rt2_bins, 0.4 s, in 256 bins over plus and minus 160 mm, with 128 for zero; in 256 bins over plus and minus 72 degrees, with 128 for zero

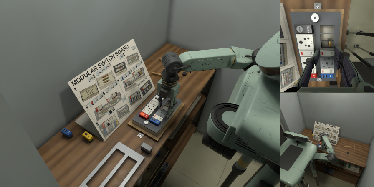R 501 -104 872, 0 0 -100, -100 0 0, 44. Base. Camera 235 497 1566, 41 -60 -69, -82 -57 1

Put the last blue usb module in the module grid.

0 128 128 139 128 128 128 130 128 128 128
